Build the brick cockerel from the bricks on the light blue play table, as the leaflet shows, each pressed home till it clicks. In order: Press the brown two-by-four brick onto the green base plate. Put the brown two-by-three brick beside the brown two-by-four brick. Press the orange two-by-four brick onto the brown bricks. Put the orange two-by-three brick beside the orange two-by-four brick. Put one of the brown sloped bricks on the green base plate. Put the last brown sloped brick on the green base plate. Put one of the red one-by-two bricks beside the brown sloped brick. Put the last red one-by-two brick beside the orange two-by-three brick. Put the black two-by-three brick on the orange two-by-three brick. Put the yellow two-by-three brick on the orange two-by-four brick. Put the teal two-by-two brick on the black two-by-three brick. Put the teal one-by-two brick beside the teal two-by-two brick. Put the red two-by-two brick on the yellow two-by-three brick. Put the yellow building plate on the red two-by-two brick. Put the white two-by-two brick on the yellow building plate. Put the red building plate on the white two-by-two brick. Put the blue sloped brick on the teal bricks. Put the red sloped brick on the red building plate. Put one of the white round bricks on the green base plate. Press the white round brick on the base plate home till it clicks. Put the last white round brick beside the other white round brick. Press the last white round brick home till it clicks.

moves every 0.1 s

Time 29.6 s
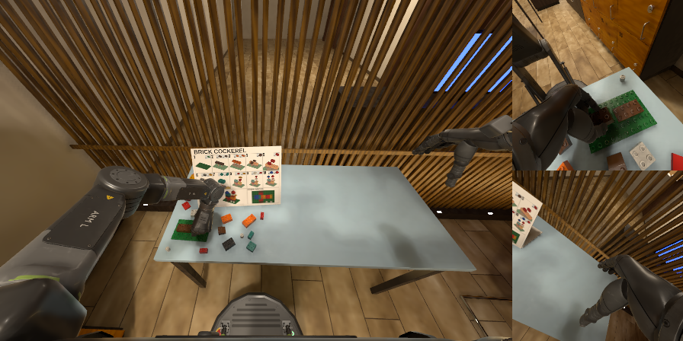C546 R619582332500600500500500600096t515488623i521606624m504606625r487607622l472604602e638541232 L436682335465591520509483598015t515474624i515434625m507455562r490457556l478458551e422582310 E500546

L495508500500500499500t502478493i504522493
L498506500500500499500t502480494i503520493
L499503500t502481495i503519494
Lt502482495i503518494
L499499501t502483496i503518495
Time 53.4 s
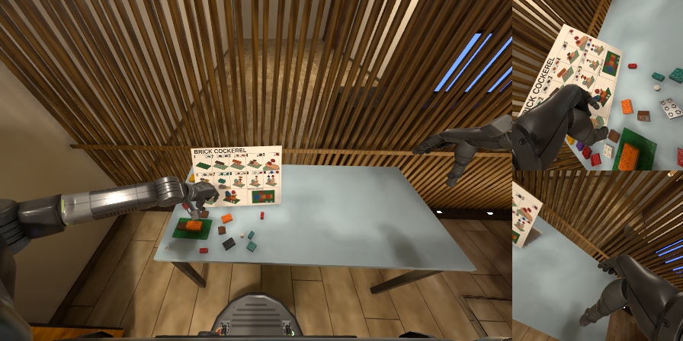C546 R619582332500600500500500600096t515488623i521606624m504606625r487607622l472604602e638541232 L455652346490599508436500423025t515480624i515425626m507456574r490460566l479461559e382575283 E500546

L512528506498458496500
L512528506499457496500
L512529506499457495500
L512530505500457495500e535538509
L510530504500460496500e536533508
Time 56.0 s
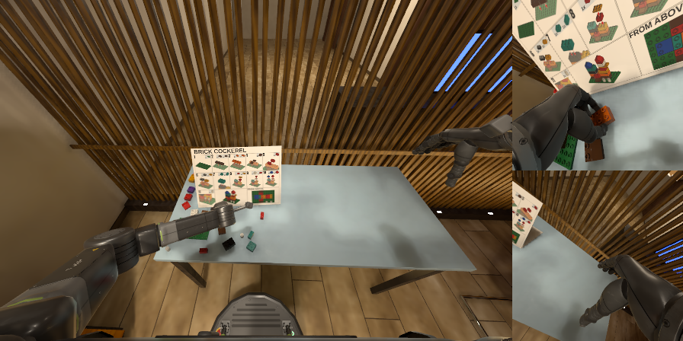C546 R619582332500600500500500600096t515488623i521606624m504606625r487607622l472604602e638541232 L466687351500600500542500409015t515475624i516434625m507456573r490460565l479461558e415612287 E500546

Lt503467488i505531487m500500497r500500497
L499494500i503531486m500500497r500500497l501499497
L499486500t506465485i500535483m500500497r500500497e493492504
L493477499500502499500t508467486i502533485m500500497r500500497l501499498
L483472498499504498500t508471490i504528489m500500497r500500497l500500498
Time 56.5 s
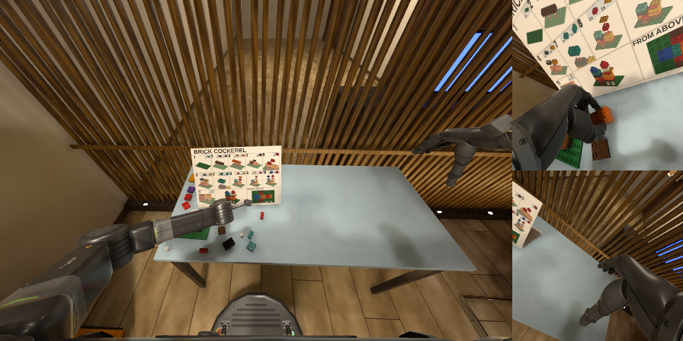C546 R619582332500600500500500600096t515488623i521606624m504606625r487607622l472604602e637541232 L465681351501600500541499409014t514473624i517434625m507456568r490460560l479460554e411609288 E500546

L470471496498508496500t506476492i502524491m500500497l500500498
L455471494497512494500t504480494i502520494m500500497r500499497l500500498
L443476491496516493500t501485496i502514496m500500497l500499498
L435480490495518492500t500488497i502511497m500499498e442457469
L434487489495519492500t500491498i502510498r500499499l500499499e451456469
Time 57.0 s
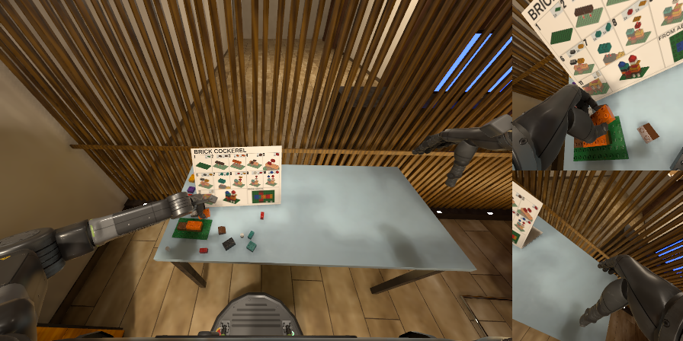C546 R619582332500600500500500600096t515488623i521606624m504606625r487607622l472604602e638541232 L440669347510599492517490402015t517474624i515433625m507455563r490459557l479459551e387594278 E500546

L435494490494518492500t500488497i502512497
L443502492495516493500t500482495i502518495r499498499
L452509494496514495500t500480494i503520493
L467515496497510497500t501479494i504521493
L482519498498505498500t501478494
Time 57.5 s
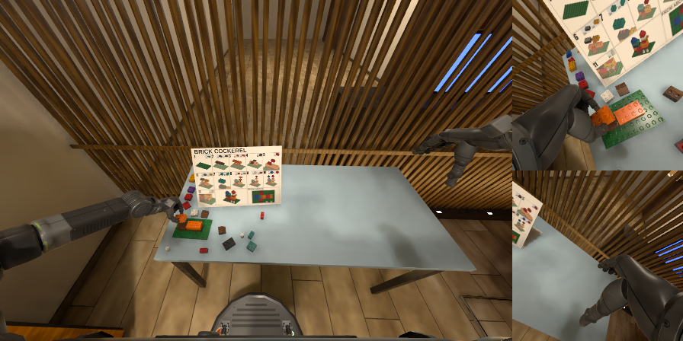C546 R619582332500600500500500600096t515488623i521606624m504606625r487607622l472604602e638541232 L418672344516597482493483402015t516474624i515434625m507455563r490457556l478459551e375582269 E500546

L493517499499502499500t501477493i503522493
L498510499t501476493i503523492
Lt501477493
Lt501479494i503521493
Lt501480494i502520494
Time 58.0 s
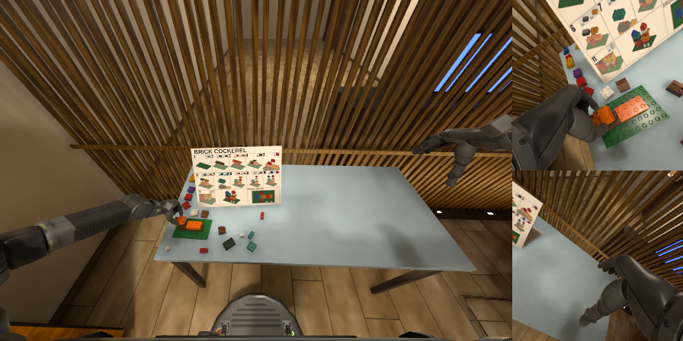C546 R619582332500600500500500600096t515488623i521606624m504606625r487607622l472604602e638541232 L416676343516597481491482402015t516474624i515433625m507455563r490457556l478459551e376584269 E500546

Lt501481494i503519494
Lt501482495i503518495
Lt501484496i503517495
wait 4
L500500500
hold
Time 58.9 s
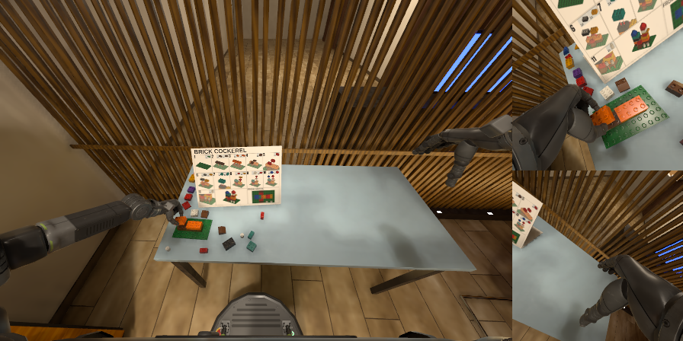C546 R619582332500600500500500600096t515488623i521606624m504606625r487607622l472604602e638541232 L416677343516597481491482402015t516474624i515433625m507455563r490457556l478459551e376584269 E500546

hold
hold
L500500498500501501500
L501500496
L502503497
L503506499
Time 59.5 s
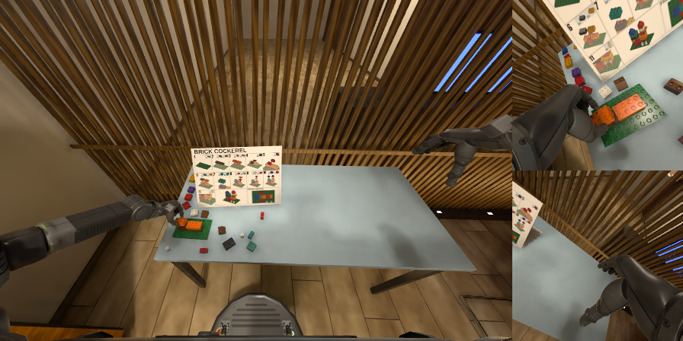C546 R619582332500600500500500600096t515488623i521606624m504606625r487607622l472604602e638541232 L416677342515597481491482402015t516474624i515433625m507455563r490457556l478459551e376584269 E500546

L502507500
L501505500
L500502499
L500501498
L500500497
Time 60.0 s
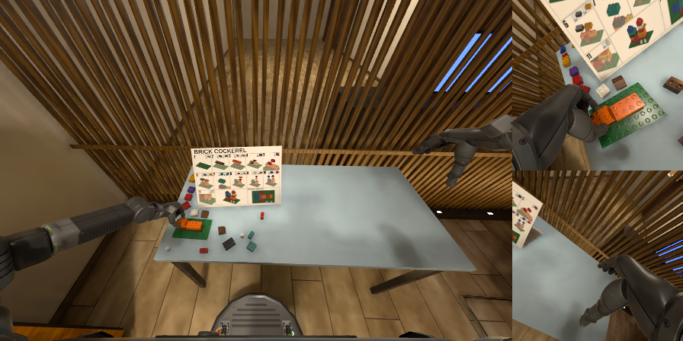C546 R619582332500600500500500600096t515488623i521606624m504606625r487607622l472604602e638541232 L417680342515597481491482402015t516474624i515433625m507455563r490457556l478459551e377585270 E500546

L501499496501500501500
L502499496
L504500497503500502500
L504501497506500505500
L505501496510500508500
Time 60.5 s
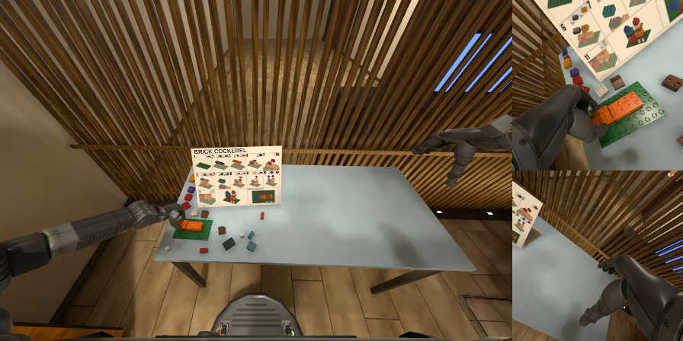C546 R619582332500600500500500600096t515488623i521606624m504606625r487607622l472604602e638541232 L419680340510599487492488401015t516474624i515433625m507455563r490457556l478459551e377586268 E500546

L504502495511500510500
L503502496511500510500
L502503498508500507500
L501504499t500479494i503521493
L500505500t502468488i506531487l500500501
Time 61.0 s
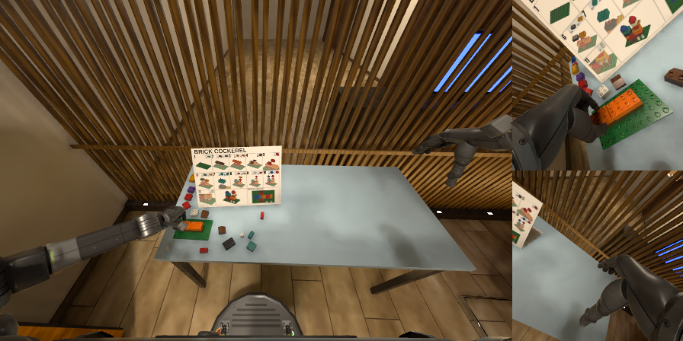C546 R619582332500600500500500600096t515488623i521606624m504606625r487607622l472604602e638541232 L419681340499600500493500400015t515474624i515434625m507455563r490457556l478459551e377591263 E500546

L500507500t503462484i507536483
L499510501i507536483e503502504
L499513501i507536483
L499512500l500500499
L499510498t504464485i506533485
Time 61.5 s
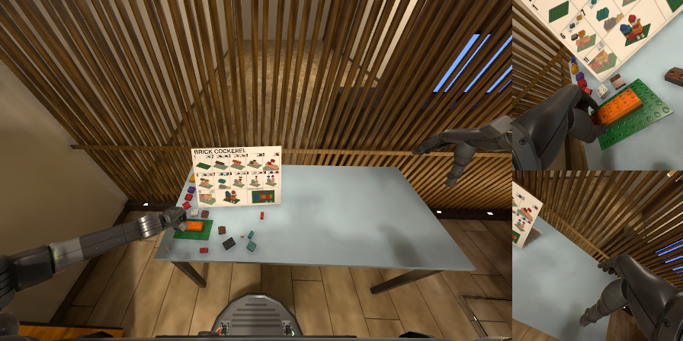C546 R619582332500600500500500600096t515488623i521606624m504606625r487607622l472604602e637541233 L419682341499600501493501400014t515474624i515434625m507455563r489457556l478458551e377591265 E500546

L499506498t503471490i505527490
L499503498t502477493i504522493m500500499
L500503499t501480494i501520493
L500503499t499481495i498519494
Lt500482495i501518494
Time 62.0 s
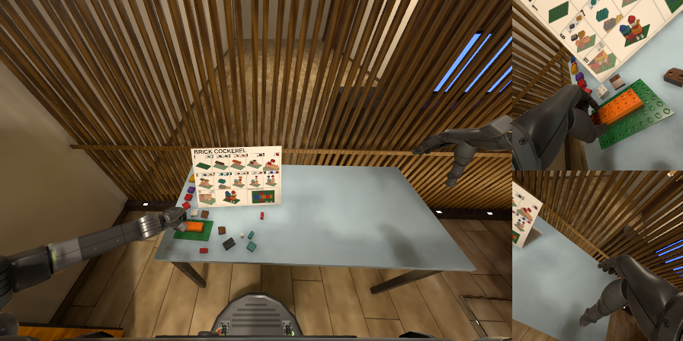C546 R619582332500600500500500600096t515488623i521606624m504606625r487607622l472604602e638541232 L420682340499600500493500400015t515474624i515434625m507455562r489457556l478458551e377591263 E500546

Li502517495
Lt502482495
Lt501491498i501509498
L499501500t500501500i500501500
Li500499500
L500500500t500501500i500499500
L500499500t500502500i500498500
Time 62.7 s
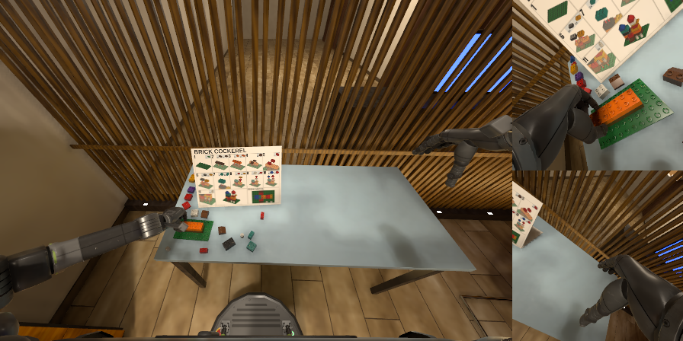C546 R619582332500600500500500600096t515488623i521606624m504606625r487607622l472604602e638541232 L420682340499600500492500400018t515476624i515431626m507455562r489457556l478458551e377591263 E500546

L500498501t500503500i500498500
L499495501t500505500i500495500m500501504r500502503l501501503
L499489500m500502507r501503504
L501484500t500502500m500502508r500501506l501502506
L504482500500499500500m499500506r500500504
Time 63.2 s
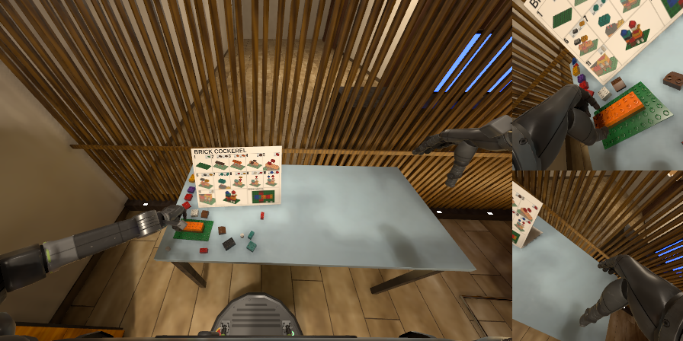C546 R619582332500600500500500600096t515488623i521606624m504606625r487607622l472604602e638541232 L420678340499600500492500400024t515481624i515426626m507457569r490460560l478460554e376589263 E500546

L510484499500498501500m499499505r500500502l500500503
L519488498500496503500r500500502l500500502
L532492497500493504500m500500502r500500502
L544496496500491506500r500500502l501500502e521524519
L552499496500489507500r500500502e531530526
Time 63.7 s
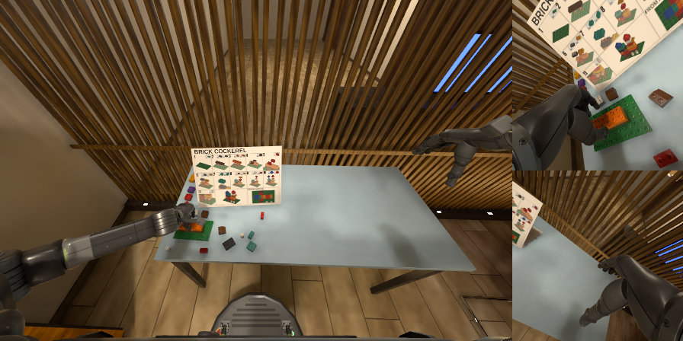C546 R619582332500600500500500600096t515488623i521606624m504606625r487607622l472604602e638541232 L435673338492600499503500400025t515481624i515425626m506457574r490459565l479461559e380593267 E500546

L559501496499488508500e542536531
L558503496499488507500e548536530
L551505496499490507500
L540507497499492506500
L528510498499494504500
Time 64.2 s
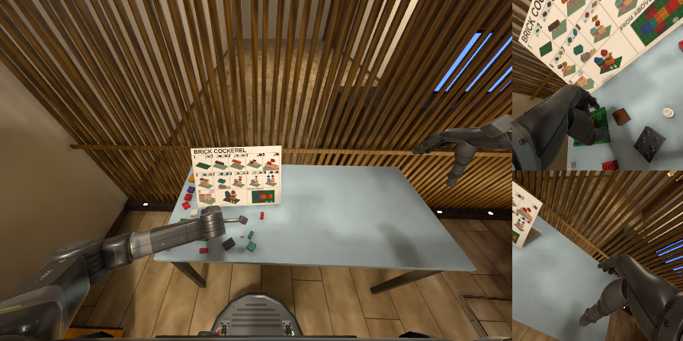C546 R619582332500600500500500600096t515488623i521606624m504606625r487607622l472604602e637541232 L459675336481598496521500402025t515481624i515425626m506457574r490459566l479461560e401609280 E500546

L516509498500496502500
L506505499500498501500
hold
hold
hold
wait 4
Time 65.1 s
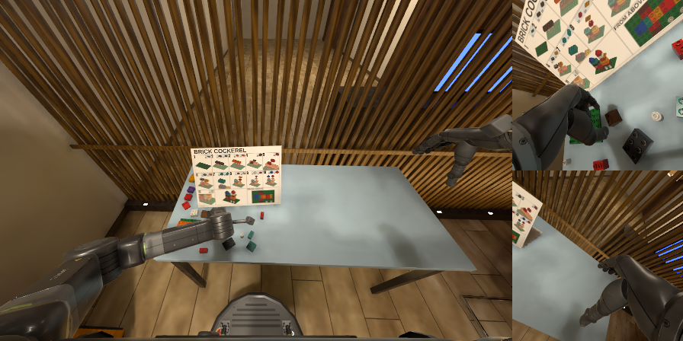C546 R619582332500600500500500600096t515488623i521606624m504606625r487607622l472604602e638541232 L462677336480598495523500403025t515481624i515425626m506457574r490459566l479461560e407612281 E500546

hold
L498500500
hold
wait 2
L498510501
L498520502
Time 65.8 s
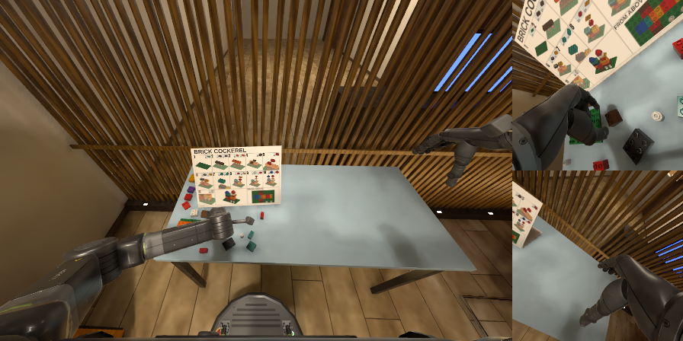C546 R619582332500600500500500600096t515488623i521606624m504606625r487607622l472604602e638541232 L462678336480598495523500403025t515481624i515425626m506457574r490459566l479461560e407613281 E500546

L498524502
L499521501t500497500i500503500e506504500
L499514500t500495500i500506500
L500508500
Lt500496500i500506500
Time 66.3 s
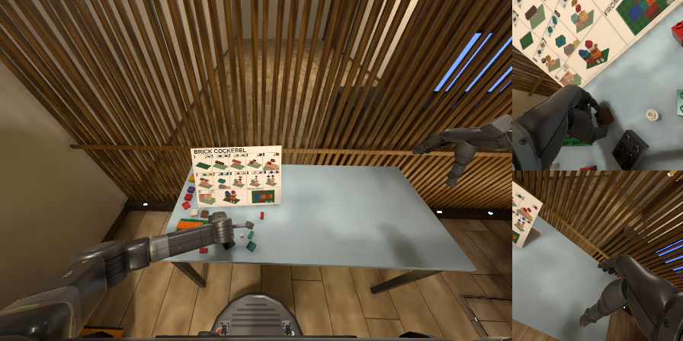C546 R619582332500600500500500600096t515488623i521606624m504606625r487607622l472604602e638541232 L462687337480598495523500403020t515478624i515429626m506457574r490459566l479461560e410615280 E500546

Lt500496500
Lt500499500i500501500
Lt501488497i502514496m500500499r500500499l500500499
Lt503475492i504527490m500500497r500500497l500500497
L498495500t503472490i504529488
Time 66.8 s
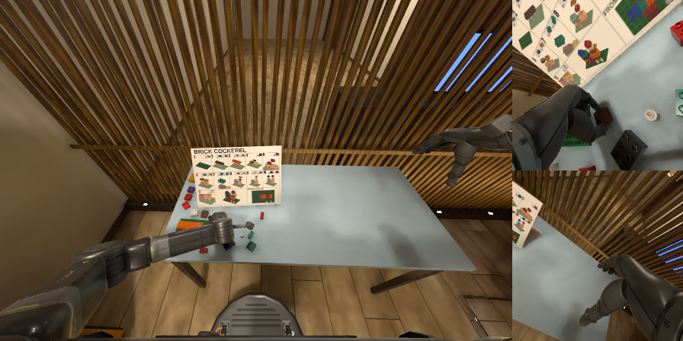C546 R619582332500600500500500600096t515488623i521606624m504606625r487607622l472604602e638541232 L462687337480598495523500403014t515474624i516433625m506457573r490459564l479460558e410615280 E500546

L498486500i504528489m500500497r500500497l501500497
L494478502499495500500i504527490m500500497r500500497
L486474505498487501500t502475492i502526490m500500497l501499498
L476472510496478502500t504476492m500500497r500500497l500500498
L467472513494470502500t505477493i501525491m500500497l500500498
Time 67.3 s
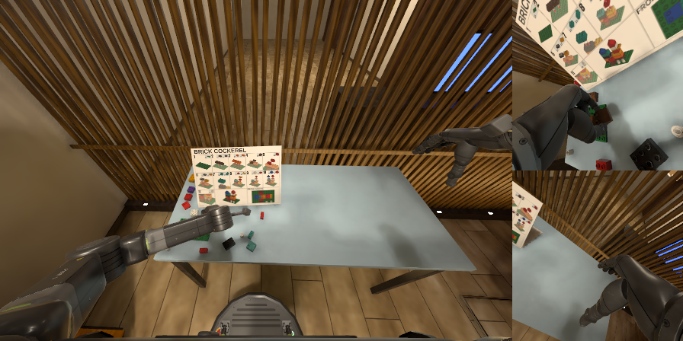C546 R619582332500600500500500600096t515488623i521606624m504606625r487607622l472604602e638541232 L457677339480597489539498408014t514474624i515433625m506457568r490460560l479460554e408613282 E500546

L461474515492464501500t504481494i504521493m500500497r500499497l500500498e506491514
L457478516491460501500t502485496i503517495m500500497l500499498e507490516
L456483516491460500500t501487497i501514496m500499498r500499498
L457490515492461499500i501515496m500499498r500499499l500499499
L461498513493465499500t501484496i502516495m500499499l500499499
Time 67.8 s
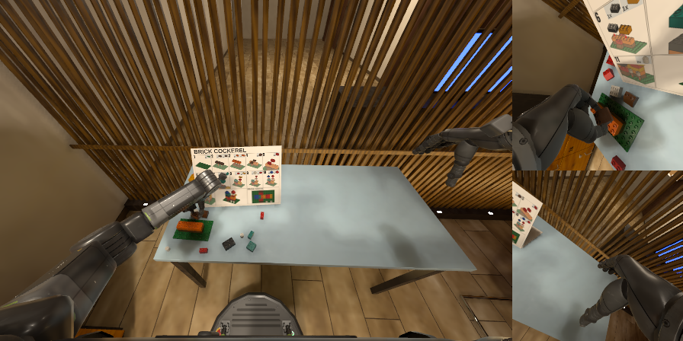C546 R619582332500600500500500600096t515488623i521606624m504606625r487607622l472604602e638541232 L435667346498594465590486459015t516475624i515434625m506456563r490458557l478459552e412609288 E500546

L467506511495470499500t501483495i502517495r499499499
L474515508496476498500r499499499
L479525506497482498500t501481495i502518495
L486529503498488499500i503519494
L493527501
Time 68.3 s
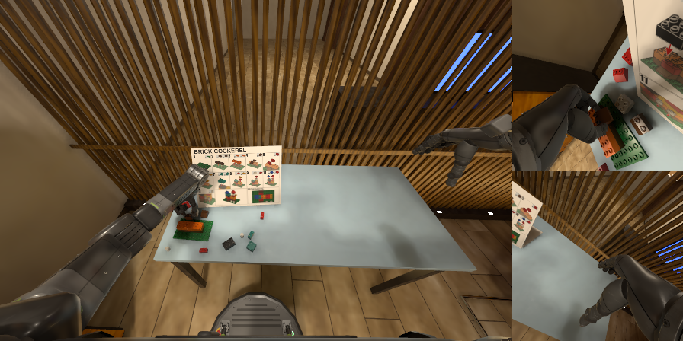C546 R619582332500600500500500600096t515488623i521606624m504606625r487607622l472604602e638541232 L425678349514591460598482493015t516474624i515434625m506455563r490457556l478458551e419608293 E500546

L497518500t501482495i503518494
L498509499501500501500t501483496i503517495
hold
hold
hold
hold
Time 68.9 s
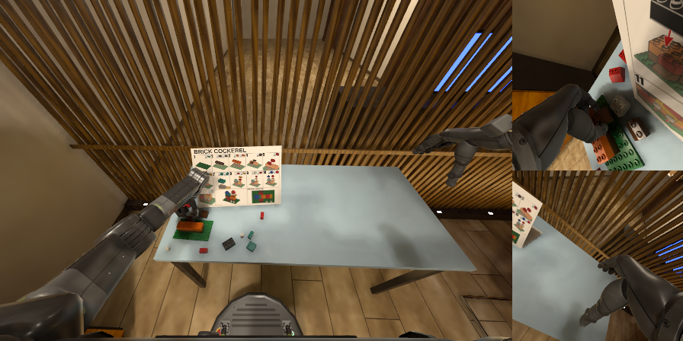C546 R619582332500600500500500600096t515488623i521606624m504606625r487607622l472604602e638541232 L425681349513591461598483493015t515475624i515434625m506455563r490457556l478458551e422609294 E500546

Lt501484496i502516496
Li502515496
Lt501485496
Lt501487497i502514496
Lt501488497i502512496
Lt500489497i501511497
L500503498500501500500
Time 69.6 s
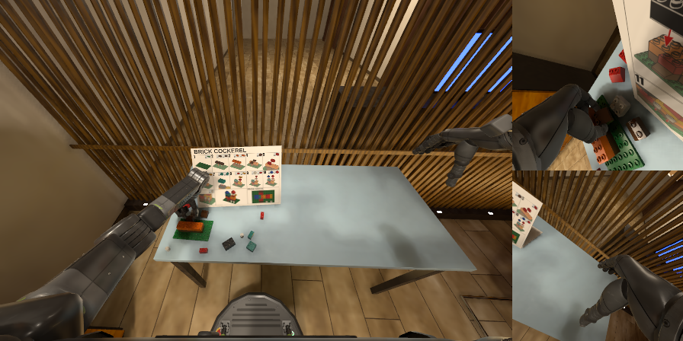C546 R619582332500600500500500600096t515488623i521606624m504606625r487607622l472604602e638541232 L425681349513591461598483493016t515475624i515434625m506455563r490457556l478458551e422609293 E500546

L500507496t501483496i502516496
L500508496t501480495i503519494
L499506498t502480494i504520493
Lt501482495i503519494
L500500500t501484496i502517495
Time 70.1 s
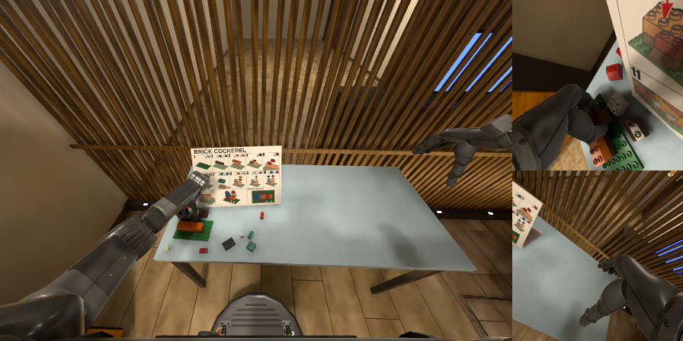C546 R619582332500600500500500600096t515488623i521606624m504606625r487607622l472604602e638541232 L425685348513591461598483492015t515475624i516434625m506455563r490457556l478458551e422610293 E500546

L502499499
L503499497
L502500495t501484496i503516496
L501499495502500502500t501485496i502515496
L501500495506500505500t501486497
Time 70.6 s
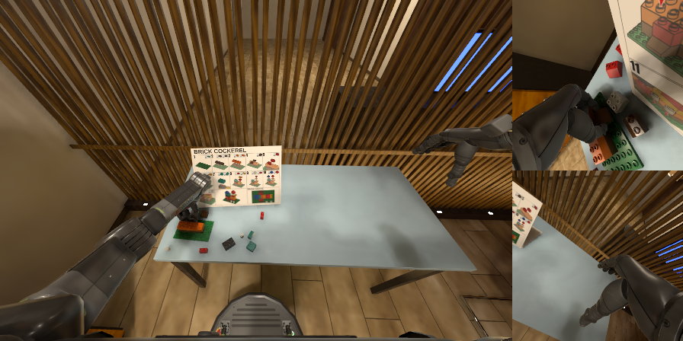C546 R619582332500600500500500600096t515488623i521606624m504606625r487607622l472604602e638541232 L426685347512592462598484492015t515475624i515433626m506455563r490457556l478458551e422611292 E500546

L502500495510500508500t501487497i502514496e490506489
L503501495512500510500t501488497i502513496
L503501495512500510500t501489497i502512497
L502502497i502511497
L500503499503500502500t501483495i502516495
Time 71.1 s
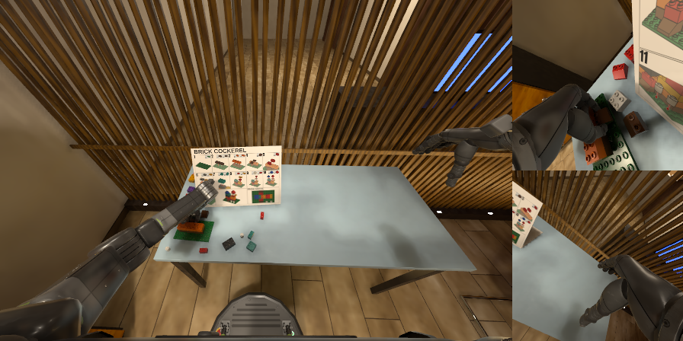C546 R619582332500600500500500600096t515488623i521606624m504606625r487607622l472604602e638541232 L427685346498598478600500490016t515475624i515434625m506455563r490457556l478458551e418614287 E500546

L500504500t503471490i505527489m500500501r500500501l501500501
L499505500t505462484i507536483
L499507501
L499509501m500500499r500499499l500500499
L499508500
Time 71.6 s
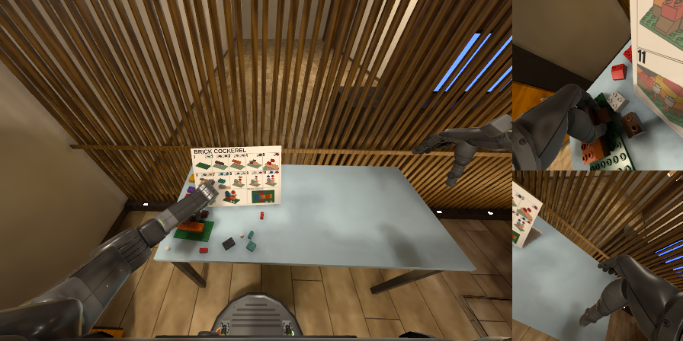C546 R619582332500600500500500600096t515488623i521606624m504606625r487607622l472604602e637541232 L427686347498598479600500491014t514474624i516434625m506455564r490458557l479458552e419614287 E500546

L500506499t506466486i506533485
L500504498t506472491i505527490
L500501497t505478494i504522493
Lt503482495i500518494
Li497519494
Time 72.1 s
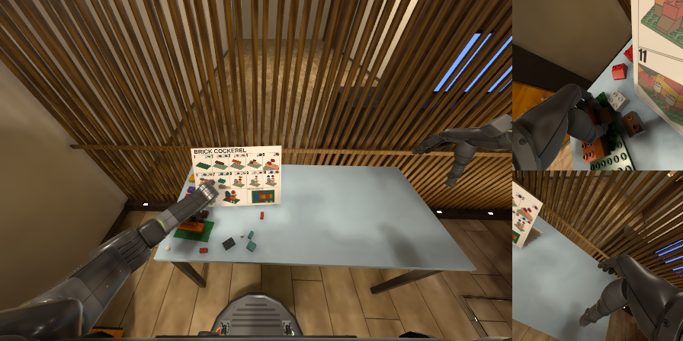C546 R618582332500600500500500600096t515488623i521606624m504606625r487607622l472604602e638541232 L427686346497598479600501491015t515474624i517434625m506455563r490457556l478458551e419614287 E500546

Lt502482495i500517494
Lt504482495i502517495
Lt505481495i503519494
Lt505478494i504522493
L499501499t502489497i501511497
L499501500t499500500i499500500
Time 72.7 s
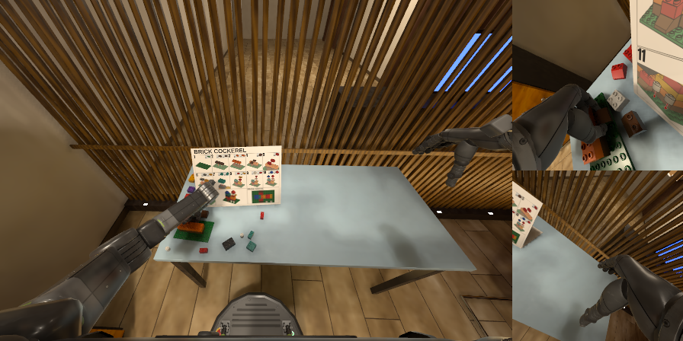C546 R619582332500600500500500600096t515488623i521606624m504606625r487607622l472604602e638541232 L427686346498598479600500490016t514475624i515433625m506455563r490457556l478458551e419614287 E500546

L499500501t499501500i499499500
Lt500501500i500498500
L500499500t500501500i500498500
L500498500t500502500i500497500
L499495500t501505500i500495500m500501504r500502503l500501503
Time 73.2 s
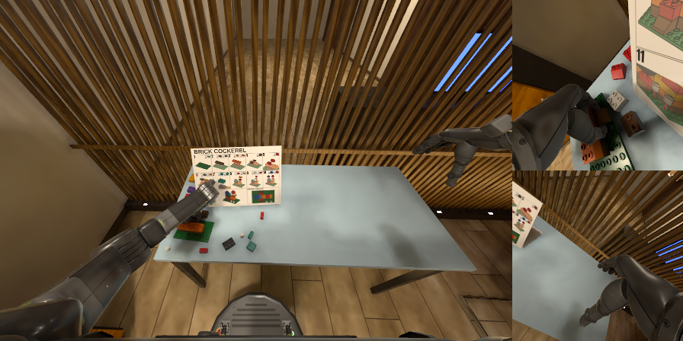C546 R619582332500600500500500600096t515488623i521606624m504606625r487607622l472604602e638541232 L427686346498598479600500490020t513478624i515429625m506455563r490457556l478458551e419614287 E500546

L499489500t501504500m500502507r500501503
L500483500501500500500t501502500m500502507r500502506l501502506
L502478501503501499500t501500500m500500506r500500504l500501503
L506478503508501499500t501499500i500501500m500499504r500500502l500500503
L513481505515501498500m500499503r500500502l500500502
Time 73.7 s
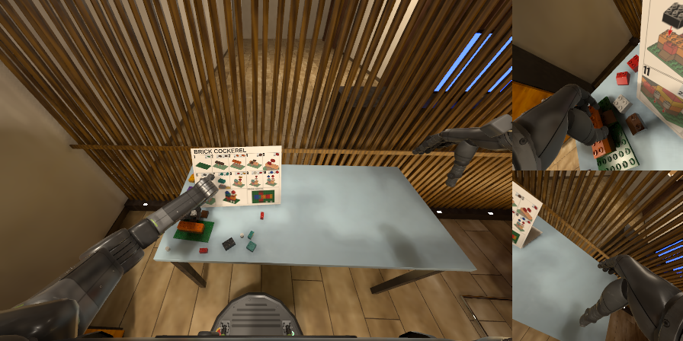C546 R619582332500600500500500600096t515488623i521606624m504606625r487607622l472604602e638541232 L429677348498599487599500489024t515480624i515426625m506457573r490459562l478460557e415613286 E500546

L518487507520502497500e489503489
L520493508522503497500r500500502
L518499508520503497500r500500502l501500501
L513506506515502497500m500500501
L508508504510501498500r500501501
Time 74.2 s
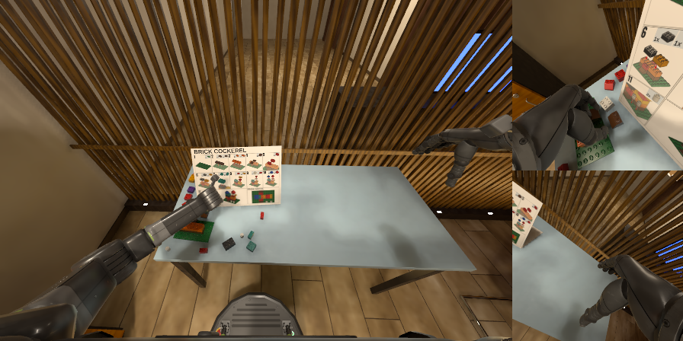C546 R619582332500600500500500600096t515488623i521606624m504606625r487607622l472604602e638541232 L438676353503598518599500485023t515480624i515427625m506457574r490459565l479460559e412616280 E500546

Lr500501501l500501501
hold
hold
hold
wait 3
L499504506
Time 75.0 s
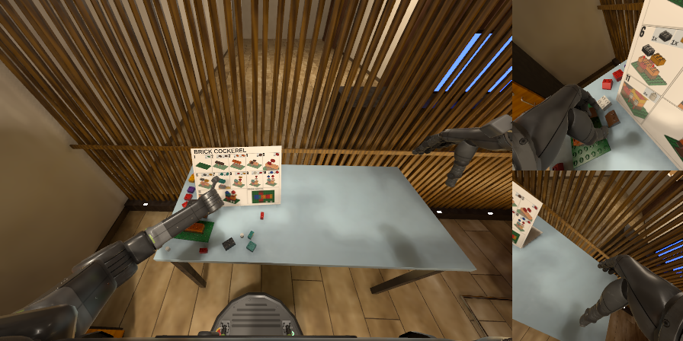C546 R619582332500600500500500600096t515488623i521606624m504606625r487607622l472604602e638541232 L439677353504598520599500485023t515480624i515427625m506457574r490460566l478461560e413617279 E500546

L499508512
L500515513
L500519509
L499519504
L499515501t500498500i500503500
